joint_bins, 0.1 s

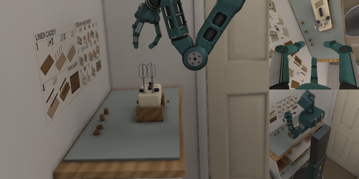R joints 2 25 142 -37 -112 -161, 463 -94 352, 31 -13 -94, -60 74 -30, 63, tips 0 -40 153, 34 20 152, -34 20 152. Torso joints 838. Base. Camera 311 1291 527, 13 -96 -25, -99 -12 -8

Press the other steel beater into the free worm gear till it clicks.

done
